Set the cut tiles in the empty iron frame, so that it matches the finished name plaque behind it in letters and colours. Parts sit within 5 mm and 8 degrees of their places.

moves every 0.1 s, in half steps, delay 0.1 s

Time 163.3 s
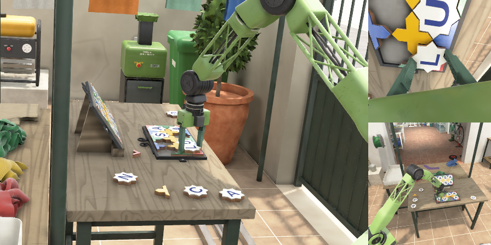C517 R520669726500600500582500557068e576522670

R500500500500500500510
R500500500500500500506
hold
hold
hold
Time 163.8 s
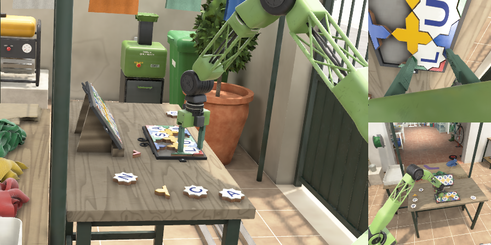C517 R520669726500600500582500557075e576522670

hold
R500484500
R501468496
R508472478500502500500
R515488458501504498500
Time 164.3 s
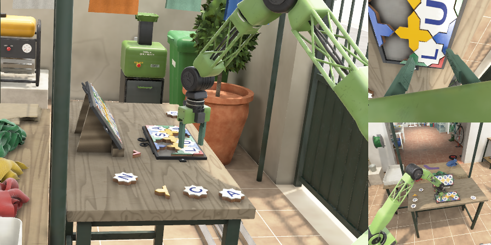C517 R521665725500600500582500557075e577520669

R523496436501506498500
R529498417500508500503
R535498406500510500500
R535500401500512500500
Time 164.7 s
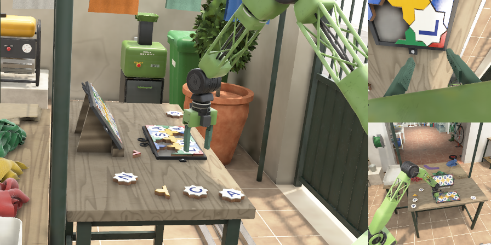C517 R527664707500600500586500551078e580510658

R535500398500512500500
R536500396498512499500
R537500398497512500500
R537498398497510500500
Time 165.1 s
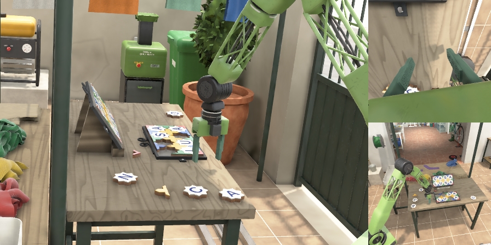C517 R534665687500600501590500544078e581504649

R537498398498510499500
R535500398500512500500
R536502396500512500500
R536502399498512499500
